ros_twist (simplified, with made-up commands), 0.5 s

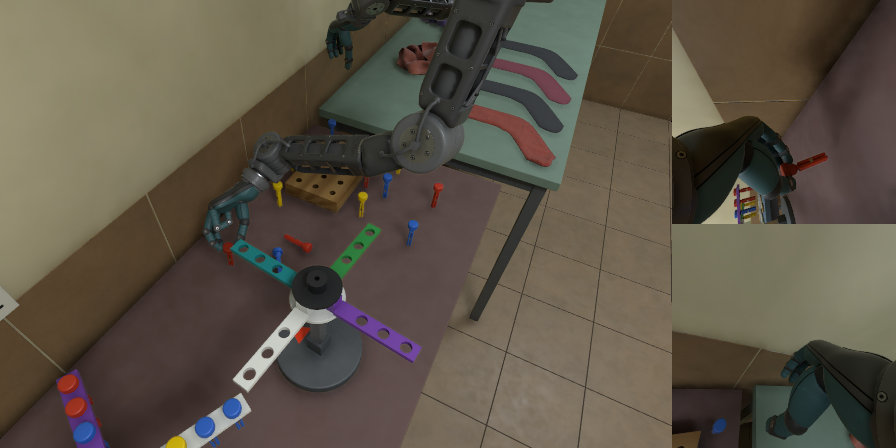R 282 -210 248, 0 0 -100, 57 -82 0, 60, tips 15 9 124, 21 84 125, 4 84 125, -12 85 122. L 492 349 95, -8 78 -62, -99 -10 0, 18, tips 15 -30 125, 24 -61 125, 7 -64 126, -10 -43 55. Base. Camera 240 915 797, 3 -67 -74, -100 -6 2

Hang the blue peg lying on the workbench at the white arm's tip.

right_twist: {linear: {x: 0.000, y: 0.000, z: 0.000}, angular: {x: 0.00, y: 0.00, z: 0.00}}
right_gripper: {position: 0.060}
right_thumb: {thumb_x: 0.000, thumb_y: 0.000, thumb_z: 0.000}
right_index: {index_x: 0.000, index_y: 0.000, index_z: 0.000}
right_middle: {middle_x: 0.000, middle_y: 0.000, middle_z: 0.000}
right_ring: {ring_x: 0.000, ring_y: 0.000, ring_z: 0.000}
left_twist: {linear: {x: 0.003, y: 0.002, z: -0.010}, angular: {x: 0.03, y: -0.01, z: 0.00}}
left_gripper: {position: 0.002}
left_thumb: {thumb_x: 0.000, thumb_y: 0.000, thumb_z: 0.000}
left_index: {index_x: 0.000, index_y: 0.000, index_z: 0.000}
left_middle: {middle_x: 0.000, middle_y: 0.000, middle_z: 0.000}
left_ring: {ring_x: 0.000, ring_y: 0.000, ring_z: 0.000}
cmd_vel: {linear: {x: 0.000, y: 0.000}, angular: {z: 0.000}}
